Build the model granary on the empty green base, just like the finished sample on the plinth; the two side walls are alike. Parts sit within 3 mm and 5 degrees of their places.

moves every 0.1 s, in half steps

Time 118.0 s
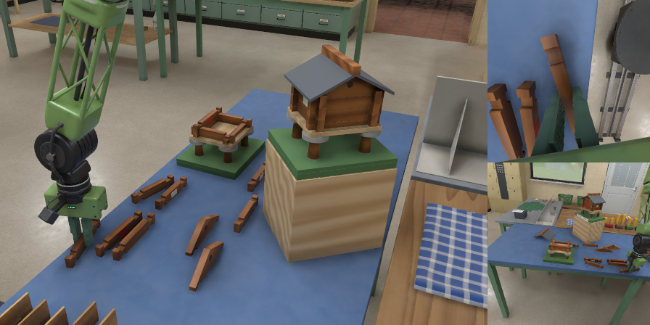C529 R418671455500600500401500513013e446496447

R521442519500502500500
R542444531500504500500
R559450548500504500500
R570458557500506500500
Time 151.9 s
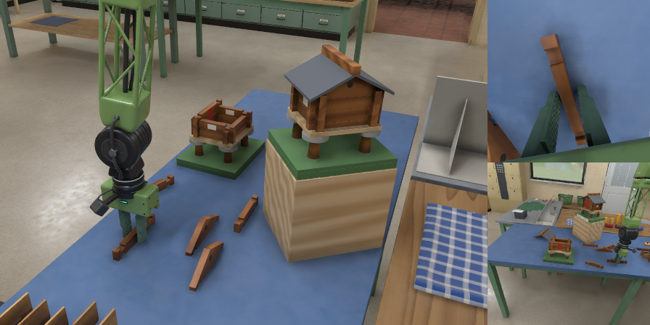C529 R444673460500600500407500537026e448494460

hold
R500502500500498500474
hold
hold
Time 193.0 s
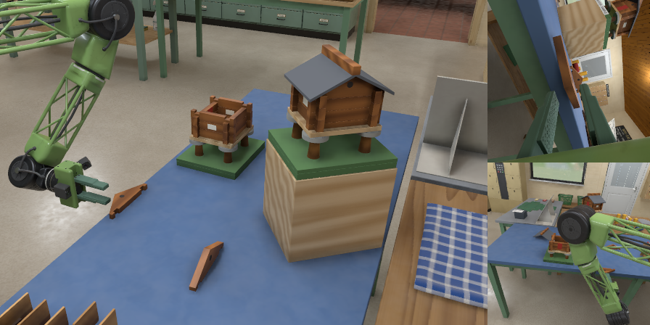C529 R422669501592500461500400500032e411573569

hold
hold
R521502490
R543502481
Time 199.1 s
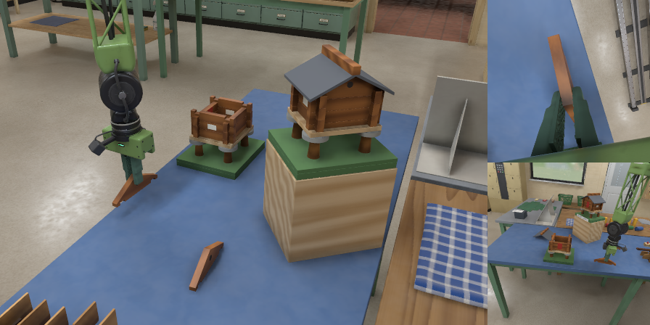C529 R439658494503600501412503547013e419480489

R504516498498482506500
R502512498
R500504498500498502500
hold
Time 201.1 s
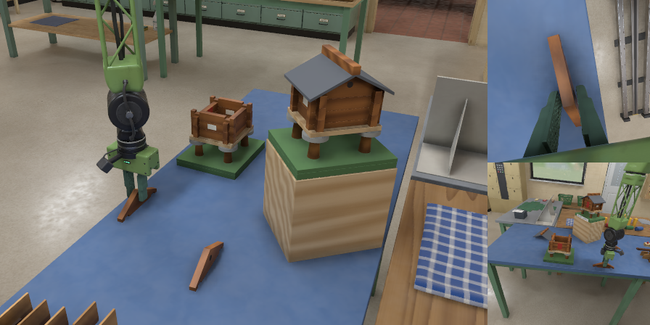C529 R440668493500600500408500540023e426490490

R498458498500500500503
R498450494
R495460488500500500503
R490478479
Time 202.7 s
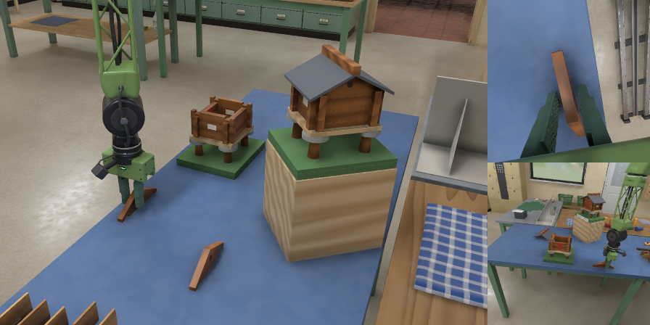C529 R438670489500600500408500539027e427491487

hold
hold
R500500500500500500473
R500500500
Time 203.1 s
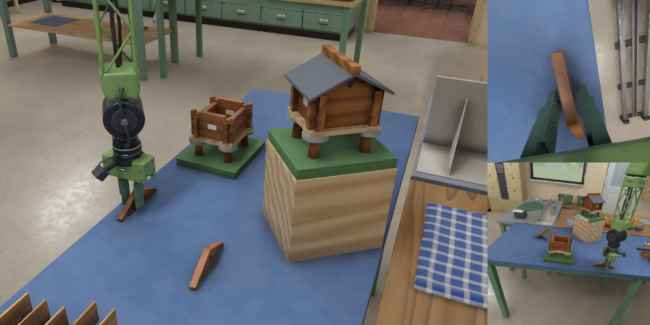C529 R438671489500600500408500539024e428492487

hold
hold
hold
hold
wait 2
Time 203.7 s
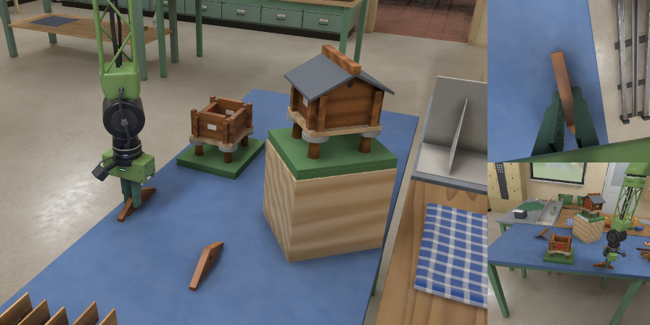C529 R438671489500600500408500539013e428492487

R500478500
R500452500
R500424500
R502408502
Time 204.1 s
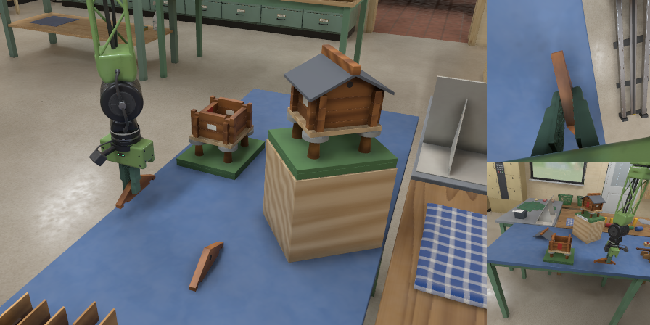C529 R438659489500600500408500539013e422483486

R504398506
R511398511
R523404520
R534410530500502500500
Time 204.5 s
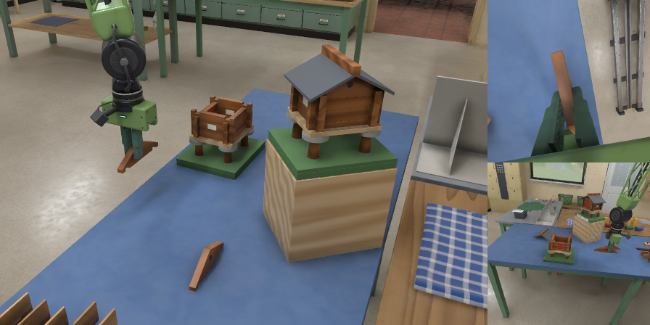C529 R441637493500600500408500539013e408465484

R545422543
R558438554
R567454564
R571466567
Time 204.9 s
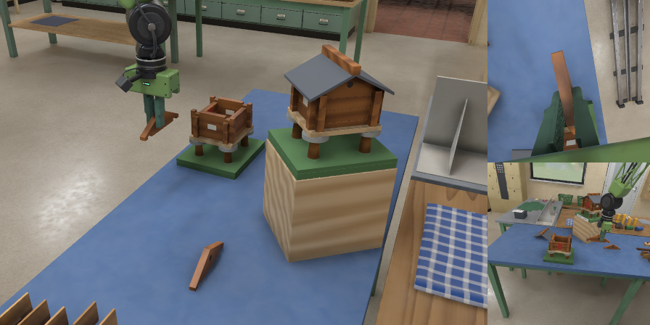C529 R454624505500600500408500540013e401459488

R567472573
R562474578500502500500
R554474584
R548474589
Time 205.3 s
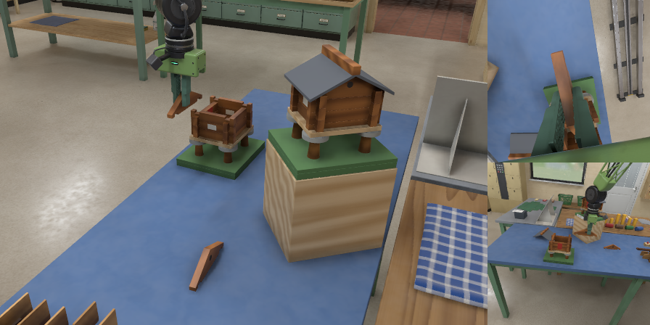C529 R467618523499600499408500540013e402462497

R540474591
R533474594502502498500
R527476596
R523480599
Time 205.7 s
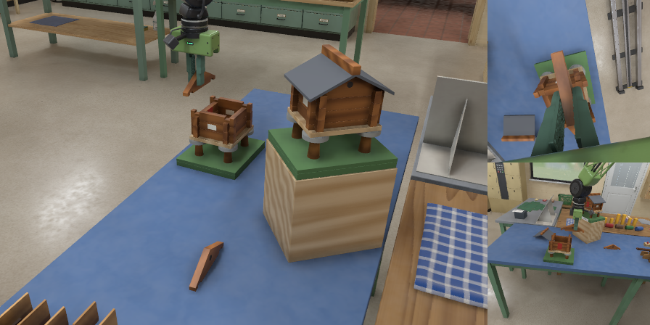C529 R473613544500600500409500541013e401466508

R520494591
R517510577
R512528551
R506534526
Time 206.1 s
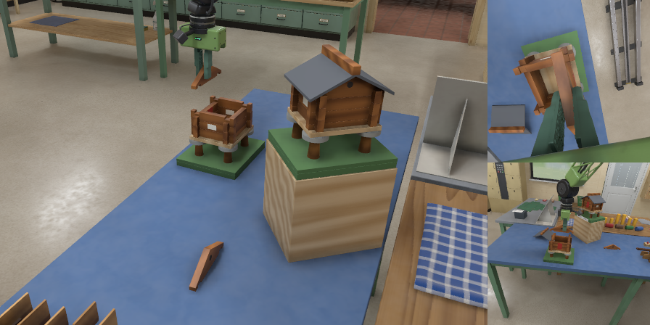C529 R476616558500600500409500541013e402472518

R503522510
hold
R500500500
hold
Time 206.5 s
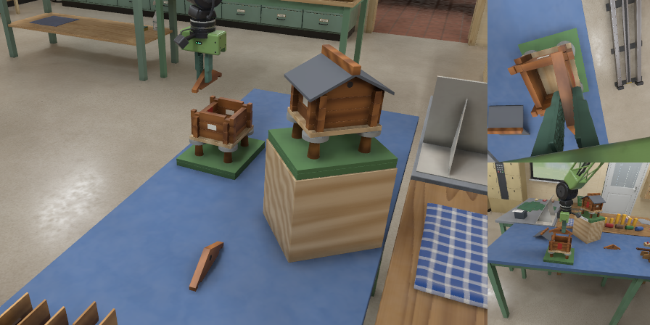C529 R476618559500600500409500541013e403474519

R500500500
hold
hold
R500498500
hold
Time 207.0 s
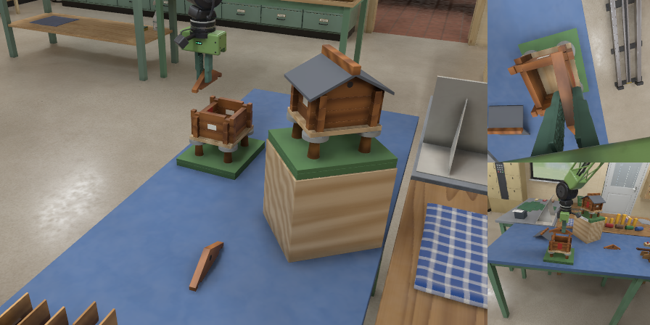C529 R476618559500600500409500541013e403474519

hold
hold
R500520500500502500500
R500542500
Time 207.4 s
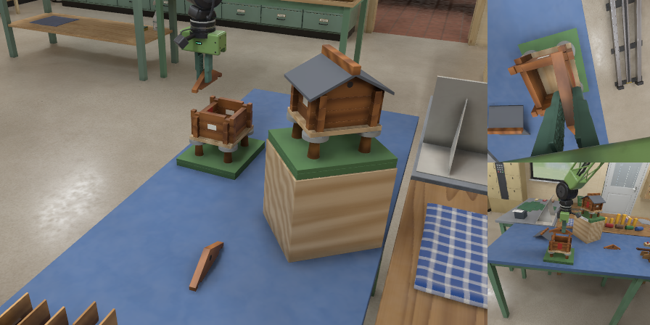C529 R476619559500600500409500542013e403475519

R502554500
R500550498
R500540500
R500532500
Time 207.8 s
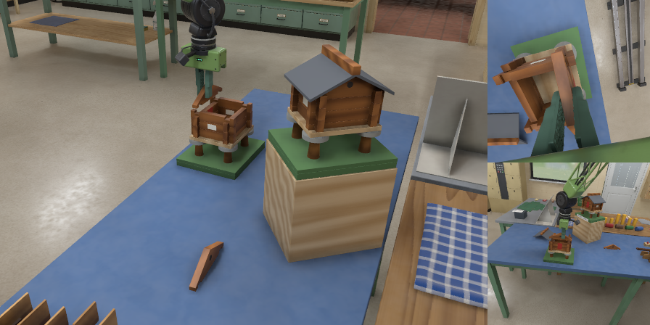C529 R476629559500600500409500542013e407481521

R500522500
R500514500
R498514500
R498518500
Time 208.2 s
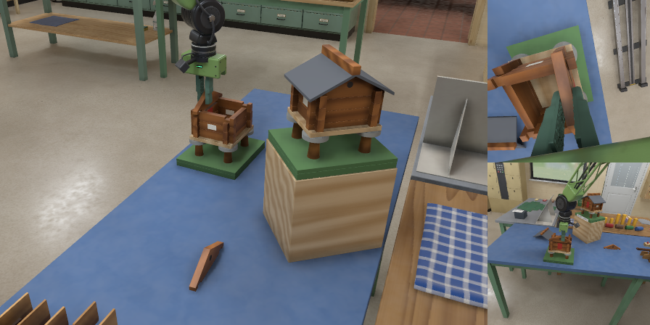C529 R476634559500600500409500542013e409484522

R500514500
hold
hold
R500502500500500500510
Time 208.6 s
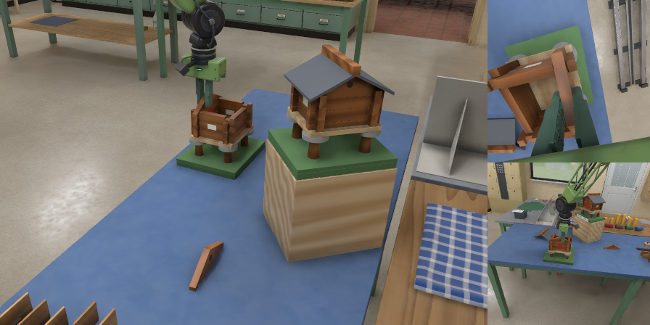C529 R476635559500600500409500542013e409485523

hold
hold
hold
R500496500
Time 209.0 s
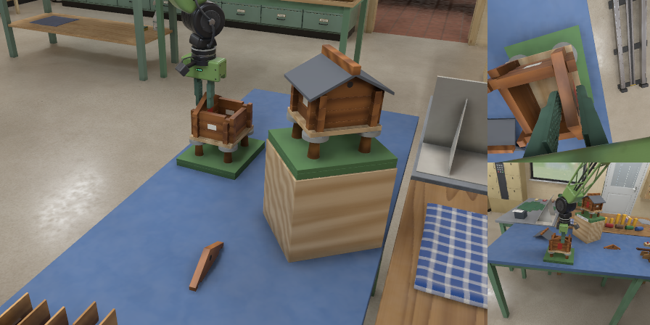C529 R476635559500600500409500542023e410485523

R500478500
R500460498
R495454486500498500500
R488462471500496500500
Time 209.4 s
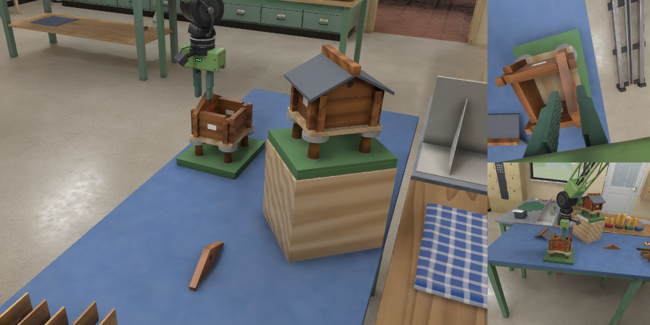C529 R475628557500600500409500541023e407480521

R478476445500492500500
R468486422500488500503
R462494408500484502500
R461498406500484502500
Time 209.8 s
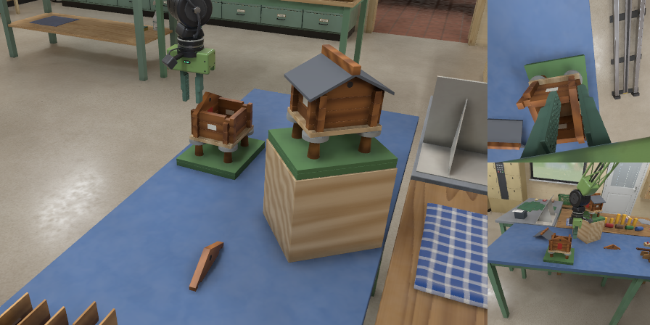C529 R469625539500600501405500532026e404471511

R461500406498484500500
R464500408498484500500
R469500426500488500500
R478502447500492500500
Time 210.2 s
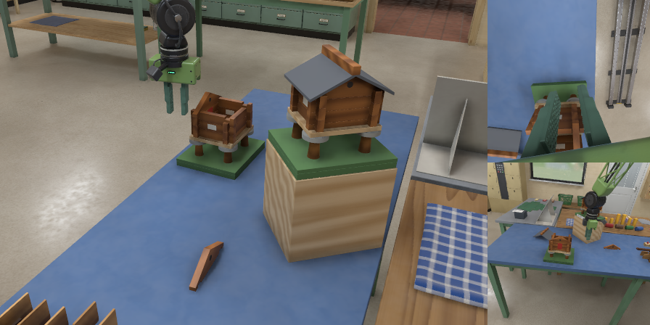C529 R462625522501600501402501522026e403465500

R488500473
hold
hold
hold
hold
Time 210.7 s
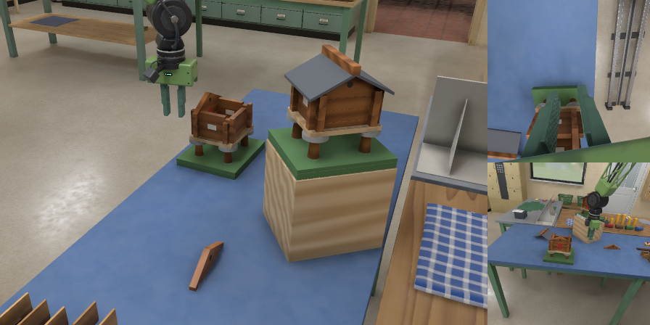C529 R461625520500600500402500521026e403464498

hold
R500502500
hold
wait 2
B503502496
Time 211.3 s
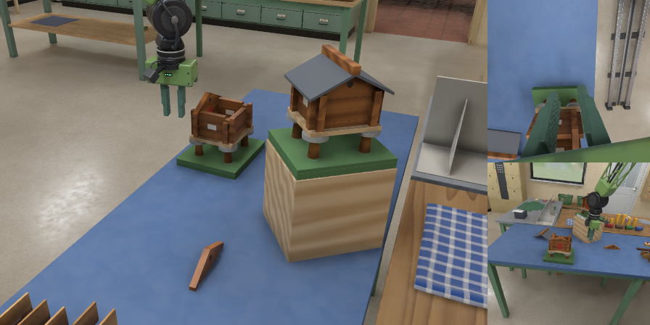C529 R461625519500600500402500521026e403464498

B510509485
R502502500 B520519469
B530528454
B536535443
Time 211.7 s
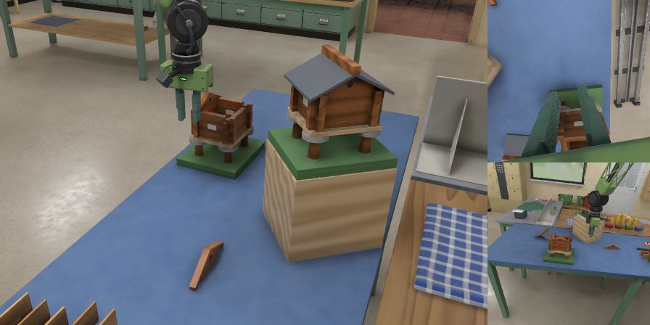C529 R473625511500600500405500531026e411464497

B539541436
B539546433
B536547434
B530543440
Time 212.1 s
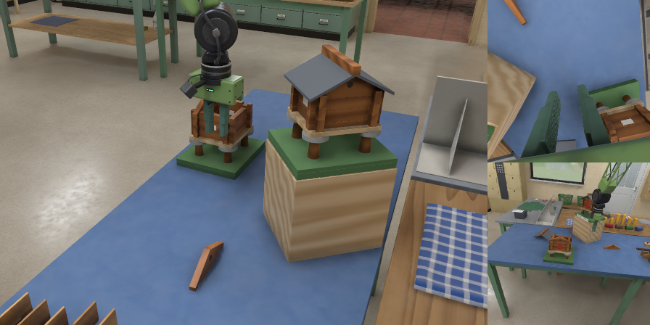C529 R489625494500600500413500550026e426464492

B523537449
B516528462
B509517478
hold
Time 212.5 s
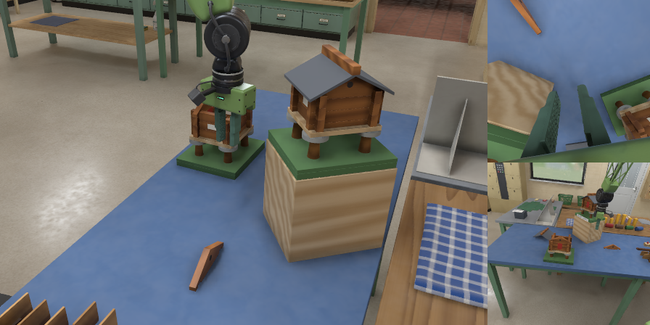C529 R494625485500600500419500558026e432464489

hold
hold
hold
hold
hold
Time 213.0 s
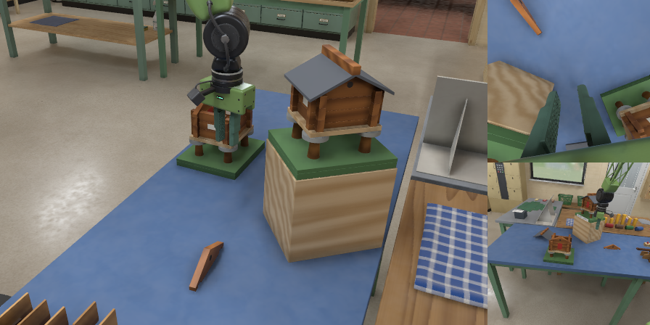C529 R494625485500600500418500558026e432464488

R494512478500496500500
R491524455500494500500
R485538429500490500500
R480548413500486500500
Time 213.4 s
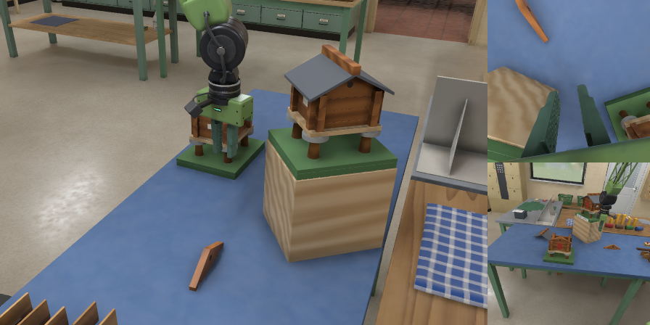C529 R492630476500600500416500554026e434467482

R479552405500484500500
R479552403500484500500
R479550403500484500500
R477552403500484500500
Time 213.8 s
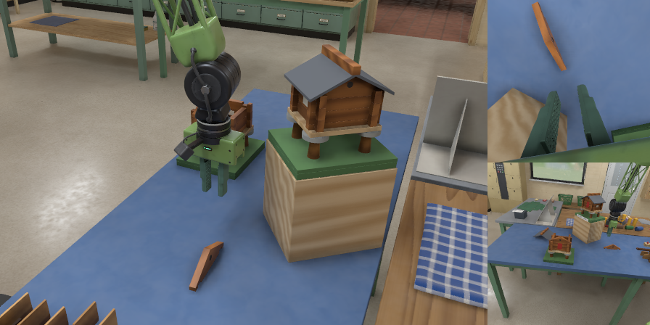C529 R488641456500600500410500543026e438475466

R479556407500486500500
R480558415498486500500
R488556437498490500500
R491548463500494500500
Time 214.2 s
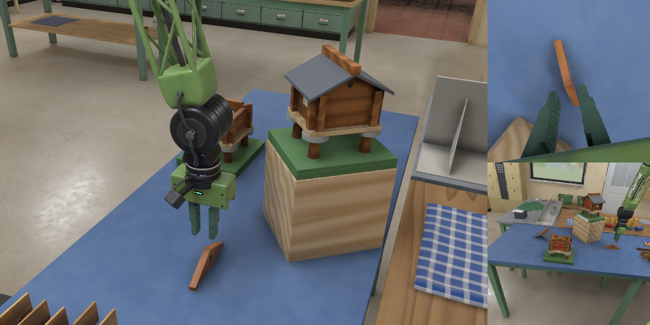C529 R484654438500600500406500534026e441484451

R497528482
hold
hold
hold
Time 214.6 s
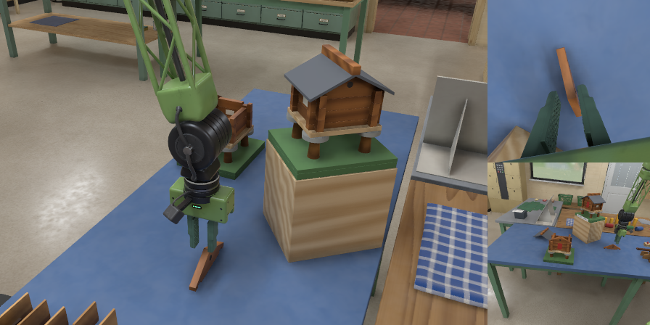C529 R484657435500600500406500533026e442487449

hold
hold
R498500500
R498500500
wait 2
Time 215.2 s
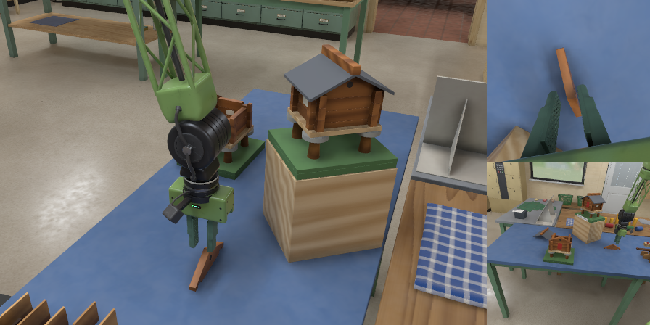C529 R484657435500600500406500533026e442487449

R500528502
R500554502
R502560502
R500546500
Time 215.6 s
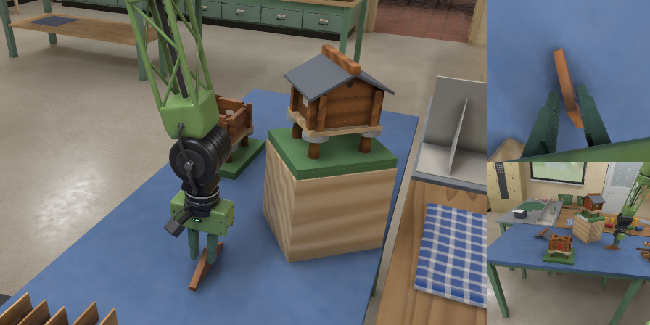C529 R484666436500600500406500533026e446494448

R500528500
R500516500
R500504500
hold
